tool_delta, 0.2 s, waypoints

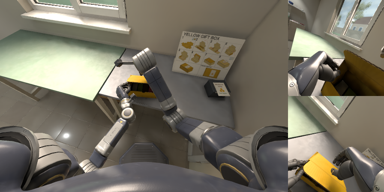R -16 424 430, 0 99 14, -2 -14 99, 15, tips 15 32 124, 21 61 125, 4 61 125, -12 62 122, -28 64 110. L -109 542 426, 30 37 88, 87 28 -42, 0, tips 16 -39 124, 22 -54 127, 4 -50 125, -11 -47 120, -28 -49 109. Base. Head 0 58. Camera 645, 0 85 53, 100 0 0

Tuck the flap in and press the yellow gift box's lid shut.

R499496504500500501499t500500500m500499500r500500500l500499500 L497502502499499501500t495474488i497526487m500501500r500503499l500499500 B500500500
